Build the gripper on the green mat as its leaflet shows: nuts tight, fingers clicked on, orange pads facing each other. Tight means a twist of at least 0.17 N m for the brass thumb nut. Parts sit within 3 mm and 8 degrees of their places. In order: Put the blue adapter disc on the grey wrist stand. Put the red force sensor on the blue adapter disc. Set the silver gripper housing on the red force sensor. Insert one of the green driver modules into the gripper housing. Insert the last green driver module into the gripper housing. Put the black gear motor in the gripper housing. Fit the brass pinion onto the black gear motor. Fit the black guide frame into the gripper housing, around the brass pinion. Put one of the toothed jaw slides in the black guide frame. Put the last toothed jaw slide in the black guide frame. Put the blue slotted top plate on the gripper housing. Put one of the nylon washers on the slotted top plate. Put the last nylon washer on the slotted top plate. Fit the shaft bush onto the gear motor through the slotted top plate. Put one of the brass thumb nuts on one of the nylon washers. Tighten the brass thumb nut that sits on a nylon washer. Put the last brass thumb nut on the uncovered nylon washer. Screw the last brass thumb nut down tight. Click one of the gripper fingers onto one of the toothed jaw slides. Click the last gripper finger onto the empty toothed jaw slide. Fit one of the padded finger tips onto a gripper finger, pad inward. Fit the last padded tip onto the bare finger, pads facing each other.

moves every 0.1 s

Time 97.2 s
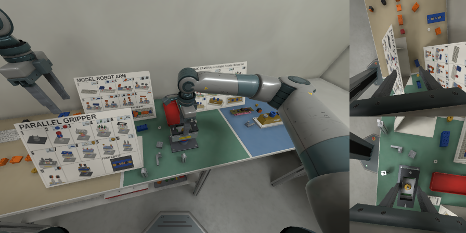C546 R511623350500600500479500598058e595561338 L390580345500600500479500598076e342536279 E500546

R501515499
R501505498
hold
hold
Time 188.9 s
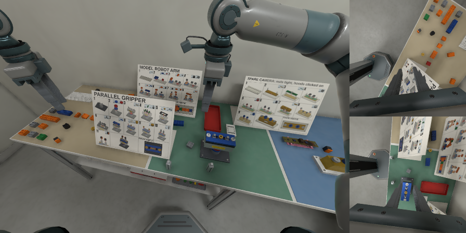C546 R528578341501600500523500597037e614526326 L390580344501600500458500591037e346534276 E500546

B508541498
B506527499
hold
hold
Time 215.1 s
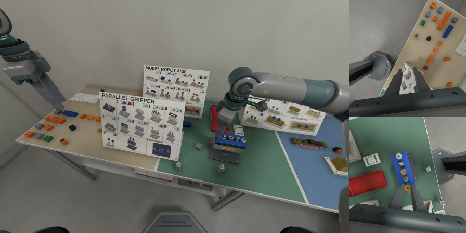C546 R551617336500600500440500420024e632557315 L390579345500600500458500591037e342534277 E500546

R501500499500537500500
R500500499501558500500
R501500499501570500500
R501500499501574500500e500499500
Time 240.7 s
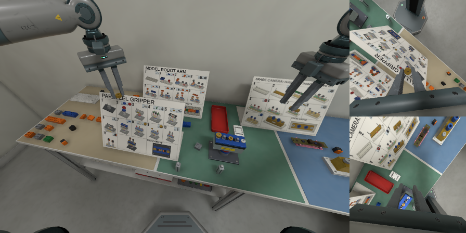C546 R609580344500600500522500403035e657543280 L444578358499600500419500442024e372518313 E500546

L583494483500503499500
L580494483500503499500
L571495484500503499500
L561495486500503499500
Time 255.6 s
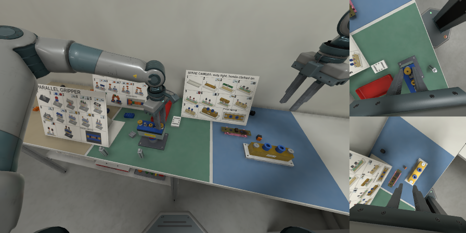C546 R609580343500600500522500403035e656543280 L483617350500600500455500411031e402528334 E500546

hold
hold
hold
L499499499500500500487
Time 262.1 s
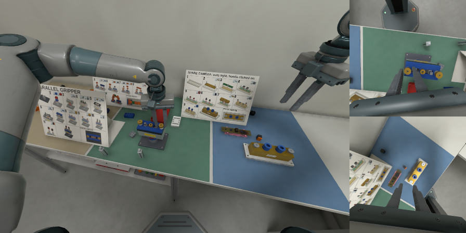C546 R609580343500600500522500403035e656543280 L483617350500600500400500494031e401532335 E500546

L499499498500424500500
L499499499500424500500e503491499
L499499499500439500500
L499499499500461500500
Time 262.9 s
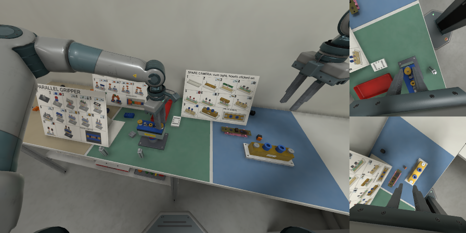C546 R609579343500600500522500403035e656543280 L483617350500600500458500409031e402528334 E500546

L499499499500500500486
hold
hold
hold
L499499499500505500500
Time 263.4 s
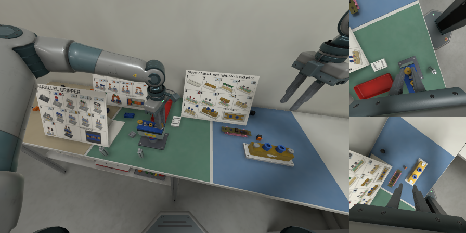C546 R609579343500600500522500403035e656543280 L483617350500600500458500409024e402528334 E500546

L499499499500525500504
L499499499500548500500
L499499499500565500500e499509502
L499499499500573500500
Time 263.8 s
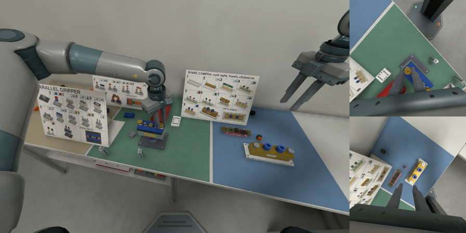C546 R609579343500600500522500403035e656543280 L483617350500600500419500441024e401530334 E500546

L499499499500575500500
L499499499500576500500e497508501
L499499499500576500500
L499499498500576500500
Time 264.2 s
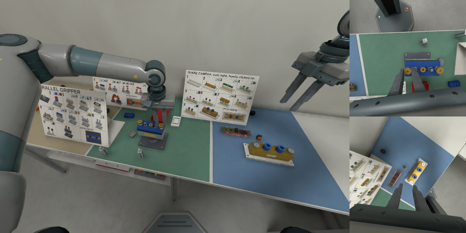C546 R609580343500600500522500403035e656543280 L483617350500600500402500520024e401532335 E500546

L499499498500576500500
L499499499500576500500e498508501
L499499499500577500500
L499499499500577500500
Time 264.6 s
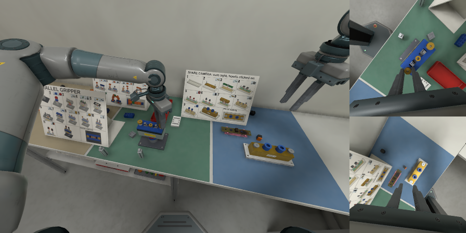C546 R609580343500600500522500403035e656543280 L483617350500600500450500586024e400535335 E500546

L499499499500576500500e499507501
L498499499500576500500
L498499499500576500500
L498499499500576500500
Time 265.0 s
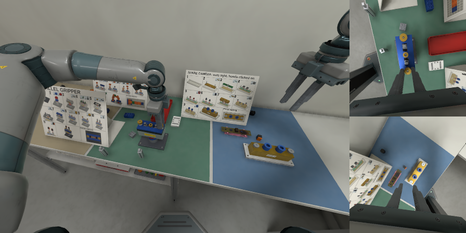C546 R609580343500600500522500403035e656543280 L483617350500600500531500595024e399537335 E500546

L499500499500576500500e500506501
L499500499500576500500
L499499499500576501500
L499499499500577501500
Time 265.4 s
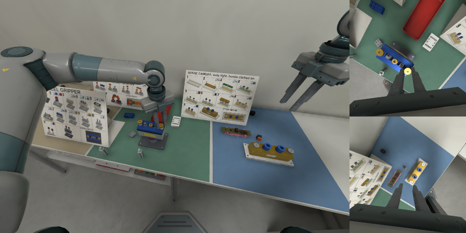C546 R609580343500600500522500403035e656543280 L483618350500600500591500541024e399539335 E500546

L499499499500577501500e500505501
L499499499500577500500
L499499499500576500500
L499499499500576500500e501505501
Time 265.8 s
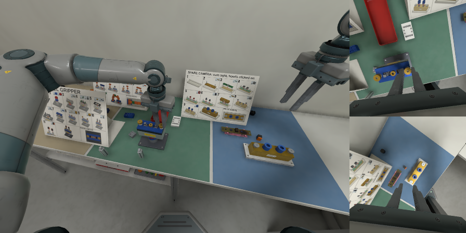C546 R609580343500600500522500403035e656543280 L483617350500600500591500459024e399541336 E500546

L499499499501573500500
L499499499501555500500
L499499499500533500500
L499499499500514500500
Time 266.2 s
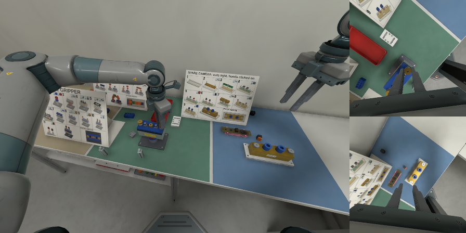C546 R609580343500600500522500403035e656543280 L483618350500600500556500417024e399542336 E500546

hold
hold
hold
L499499499500500500514
L499499499500500500507
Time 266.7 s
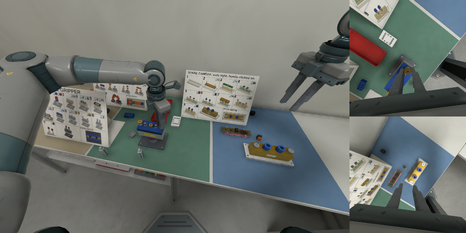C546 R609580343500600500522500403035e656543280 L483618350500600500552500415024e399542336 E500546

hold
hold
L499499499500489500500
L499499499500467500500
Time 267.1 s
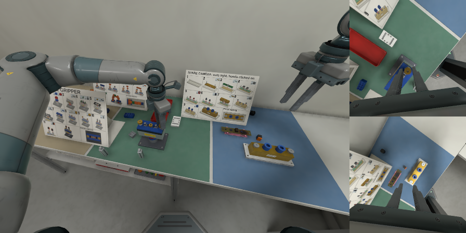C546 R609580343500600500522500403035e656543280 L483618350500600500554500416031e399542336 E500546

L499499499500446500500e501496500
L499500499501432500500
L499499499501427500500
L499499499500425499500e502496500
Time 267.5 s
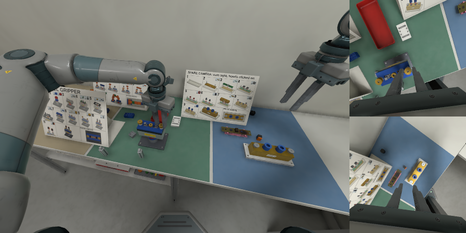C546 R609580343500600500522500403035e656543280 L483617350500600500594501466031e399541336 E500546

L499499499500424499500
L499500499500424499500
L499500499500424500500e501495500
L499499499500424500500
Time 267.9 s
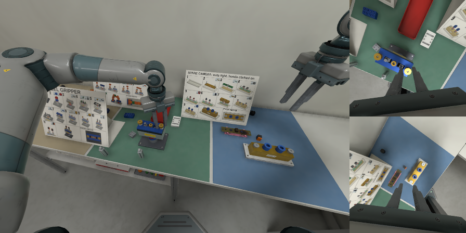C546 R609580343500600500522500403035e656543280 L483618350500600500593500537031e399540336 E500546

L499499499500423500500
L499499499500423499500e500494499
L499499498500424499500
L499499498500424499500
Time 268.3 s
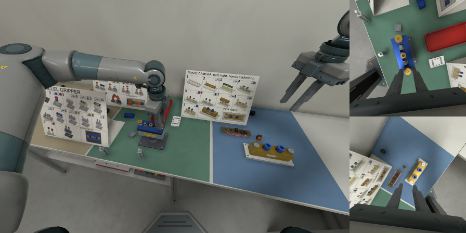C546 R609580343500600500522500403035e656543280 L483618350500600500524500597031e400537335 E500546

L499499498500424500500
L499499499500424500500e503493500
L499499499500424500500
L499499499500424500500
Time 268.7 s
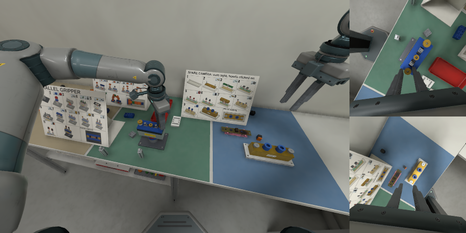C546 R609580343500600500522500403035e656543280 L483617350500600500444500583031e400535335 E500546

L499499499500424500500
L499499499500424500500e503493500
L499499499500424500500
L499499499501424500500
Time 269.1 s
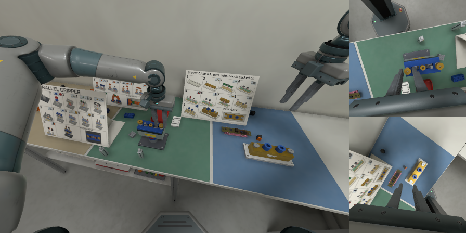C546 R609580343500600500522500403035e656543280 L483618350500600500403500524031e400533335 E500546

L499499499500424500500e503491499
L499499499500423500500
L499499499500423500500
L499499499500430500500
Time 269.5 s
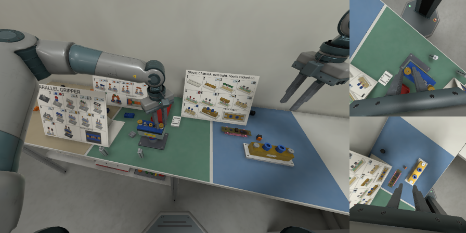C546 R609579343500600500522500403035e656543280 L483617350500600500424500435031e401530334 E500546

L499499499500452500500
L499499499500474500500
L499499499
hold
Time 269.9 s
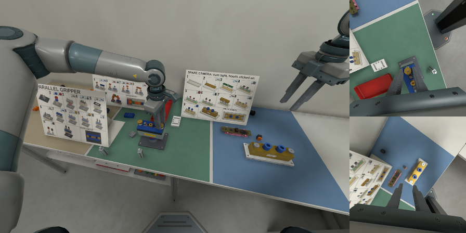C546 R609579343500600500522500403035e656543280 L483617350500600500458500409031e402529334 E500546

hold
L499499499500500500486
hold
hold
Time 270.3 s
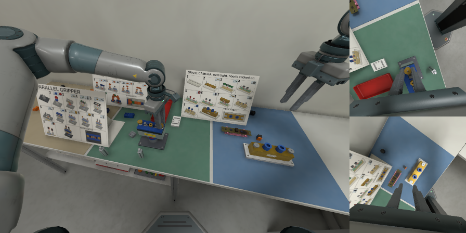C546 R609579343500600500522500403035e656543280 L483617350500600500458500409024e402529334 E500546

hold
L499499499500501500500
L499499499500517500504
L499499499500540500500e499504501
L499499499500560500500
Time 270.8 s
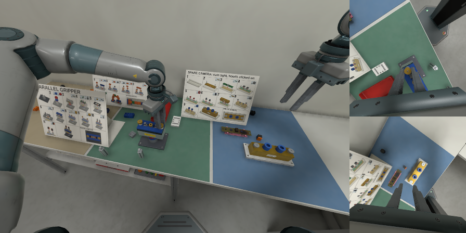C546 R609579343500600500522500403035e656543280 L483617350500600500445500417024e401529334 E500546

L499499498500570500500
L499499498500574500500
L499499498500576500500e497508501
L499499498500576500500
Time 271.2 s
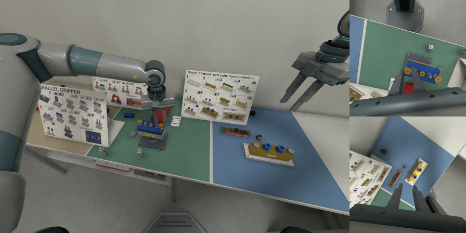C546 R609580343500600500522500403035e656543280 L483617350500600500402500480024e401532335 E500546

L499499498500576500500
L499499498500576500500
L499499498500576500500e499508501
L498499498500577500500
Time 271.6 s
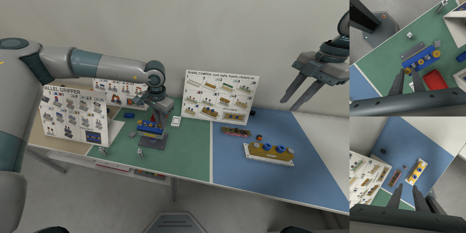C546 R609580343500600500522500403035e656543279 L483617350500600501427500568024e400534335 E500546

L498499498500577500500
L498499499500576500500
L498499499500576501500e502507502
L498499499500576501500
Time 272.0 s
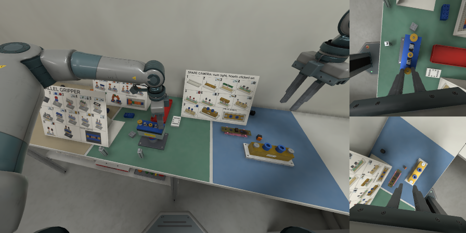C546 R609579343500600500522500403035e656543280 L483617350500600501502499600024e399537335 E500546

L498499499500576501500
L499500499500576500500e501506501
L499499499500576500500
L498499499500576500500
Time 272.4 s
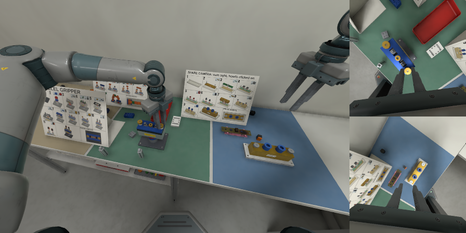C546 R609580343500600500522500403035e656543280 L483617350501600500576499565024e399538335 E500546

L498499499500577501500
L498499499500577501500e500504501
L499499499500577501500
L499499499500576500500
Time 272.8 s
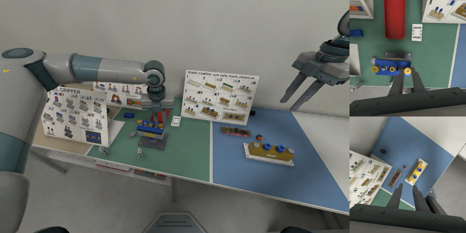C546 R609579343500600500522500403035e656543280 L483618350500600500600500497024e399540335 E500546

L499499499501576500500
L499499499501576500500e501506501
L499499499501564500500
L499499499500541500500
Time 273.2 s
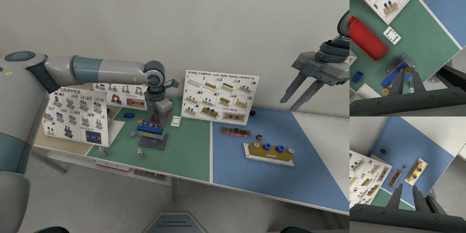C546 R609580343500600500522500403035e656543280 L483618350500600500561500421024e399542336 E500546

L499499499500520500500
hold
hold
hold
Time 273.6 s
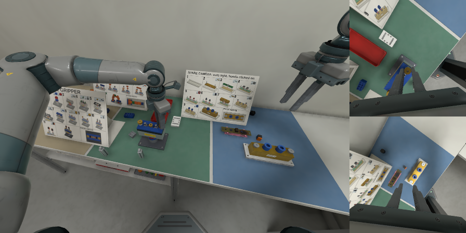C546 R609580343500600500522500403035e656543280 L483618350500600500552500415024e399543336 E500546

L499499499500500500514
L499499499500500500507
hold
hold
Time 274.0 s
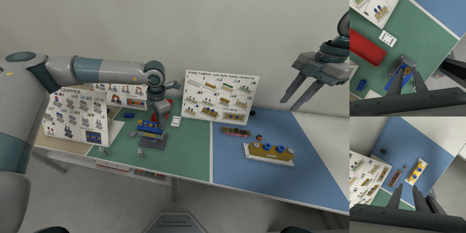C546 R609580343500600500522500403035e656543280 L483618350500600500552500415031e399543336 E500546

L499499499500496500500
L499499499500477500500
L499499499500454500500e501495500
L499499499500436500500
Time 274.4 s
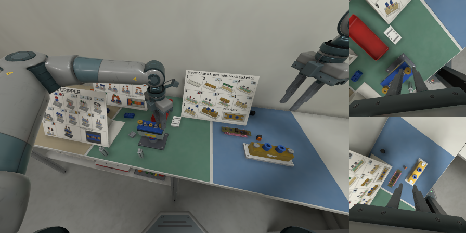C546 R609580343500600500522500403035e656543280 L483618350500600500574500433031e399542336 E500546

L499499499500428500500
L499499499500425500500
L499500499500424500500e501496500
L499500499500424500500
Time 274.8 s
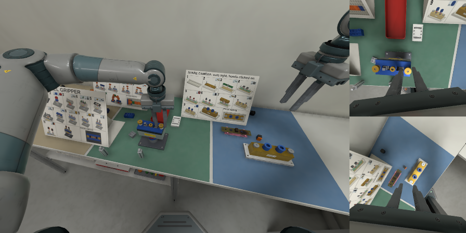C546 R609580343500600500522500403035e656543280 L483618350500600500600500509031e399540336 E500546

L499499499500424500500
L499499499501424500500
L499499499501424500500e502494500
L499499498501424499500
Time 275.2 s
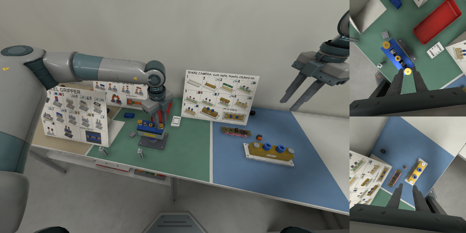C546 R609580343500600500522500403035e656543280 L483618350499600500560500580031e400539335 E500546

L499499499500424499500
L499499498500424499500e502495500
L499499499500424499500
L499499499500424500500
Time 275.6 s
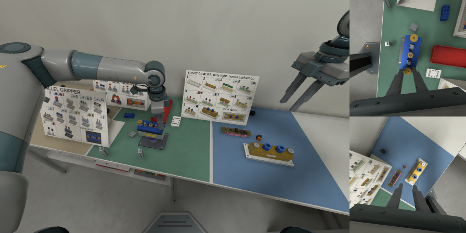C546 R609580343500600500522500403035e656543280 L483618350500600500481500598031e400537335 E500546

L499499499500424500500e503494500
L499499499500423500500
L499499499500423499500
L499499499500424499500e502492499
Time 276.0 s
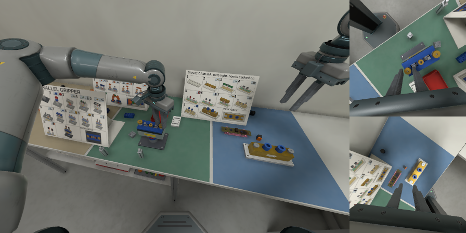C546 R609580343500600500522500403035e656543280 L483618350500600500414500550031e400535335 E500546

L499499499500424500500
L499499499500424500500
L500499499500424500500
L499499498500424500500e504493500
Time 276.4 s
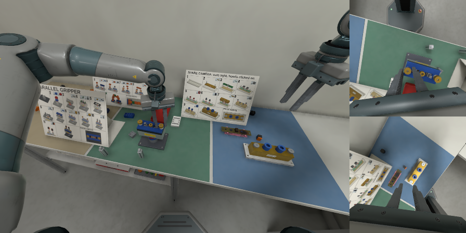C546 R609580343500600500522500403035e656543280 L483618350500600500405500470031e400532335 E500546

L499499498500424500500
L499499499500425500500
L499499499500442500500
L499499499500465500500
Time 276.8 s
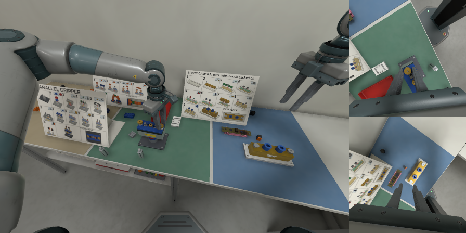C546 R609580343500600500522500403035e656543280 L483618350500600500451500413031e401530334 E500546

hold
hold
hold
hold
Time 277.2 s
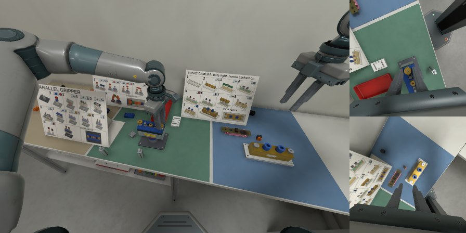C546 R609580343500600500522500403035e656543280 L483618350500600500458500409031e401529334 E500546

L499499499500500500469
hold
hold
hold
L499499499500509500500e501499500
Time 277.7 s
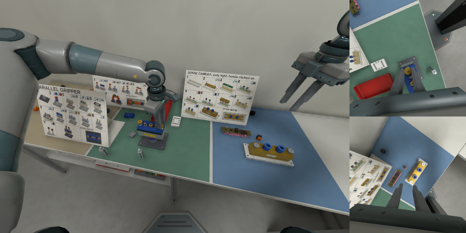C546 R609580343500600500522500403035e656543280 L483618350500600500458500409024e401529334 E500546

L499499499500530500500
L499499499500552500500
L499499499500567500500
L499499499500574500500e499509502
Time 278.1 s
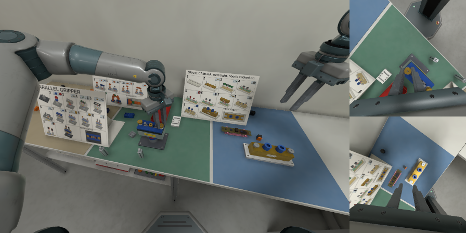C546 R609579343500600500522500403035e656543280 L483617350500600500417500444024e401530334 E500546

L499499499500576500500
L499499499501576500500
L499499499501576500500e499508501
L499499499500576500500
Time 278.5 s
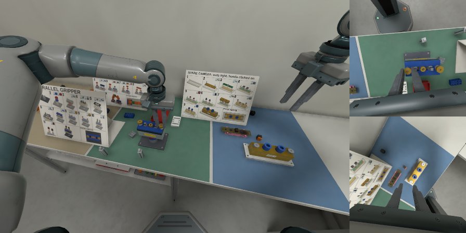C546 R609580343500600500522500403035e656543280 L483617350500600500403500524024e400533335 E500546

L499499499500576500500
L499499499500576500500e499507501
L499499499500576500500
L499499499500576500500
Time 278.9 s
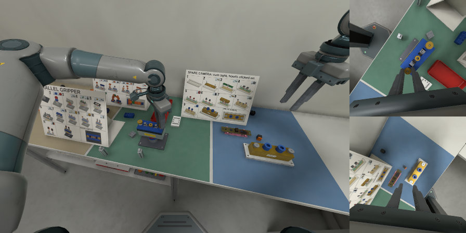C546 R609579343500600500522500403035e656543280 L483617350500600500453500588024e400535335 E500546

L499499499500577500500
L499499499500577500500e499507501
L499499498500576500500
L499499498500576500500
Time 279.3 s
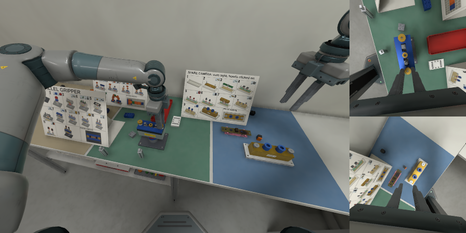C546 R609580343500600500522500403035e656543280 L483617350500600500525500597024e400538335 E500546

L499499498500576500500e500506501
L499499498500576500500
L499499498500576500500
L499499498500577500500
